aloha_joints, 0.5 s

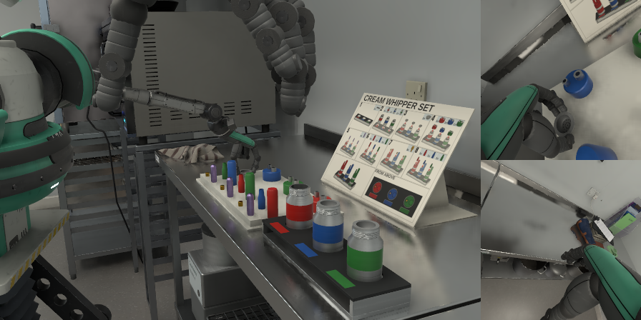R joints 121 95 -73 121 -91 101 -146, 339 -403 397, -1 0 -100, 98 -19 -1, 96, tips 15 -12 123, 21 106 124, 4 106 125, -13 107 122, -28 104 102. L joints 28 83 -42 59 93 -36 -2, 434 710 36, 0 1 -100, -90 -43 -1, 37, tips 15 -20 124, 24 -72 125, 7 -73 125, -10 -40 62, -21 -40 56. Torso joints 344. Base. Camera 351 -692 426, 5 97 -25, 100 -6 -3
[0.483, 1.442, -0.726, 1.035, 1.631, -0.622, -0.038, 0.39, 0.015, -0.020, 0.124, 0.024, -0.072, 0.125, 0.007, -0.073, 0.125, -0.010, -0.040, 0.062, -0.021, -0.040, 0.056, 2.107, 1.664, -1.272, 2.112, -1.580, 1.759, -2.550, 1.00, 0.015, -0.012, 0.123, 0.021, 0.106, 0.124, 0.004, 0.106, 0.125, -0.013, 0.107, 0.122, -0.028, 0.104, 0.102, 0.344, 0.000, 0.000, 0.000]

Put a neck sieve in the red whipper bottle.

[0.492, 1.662, -0.693, 1.405, 1.512, -0.723, 0.299, 0.23, 0.015, -0.024, 0.124, 0.024, -0.070, 0.125, 0.007, -0.070, 0.124, -0.010, -0.041, 0.061, -0.021, -0.040, 0.056, 2.107, 1.663, -1.272, 2.112, -1.580, 1.759, -2.549, 1.00, 0.015, -0.012, 0.123, 0.021, 0.106, 0.124, 0.004, 0.106, 0.125, -0.013, 0.107, 0.122, -0.028, 0.104, 0.102, 0.344, 0.000, 0.000, 0.000]
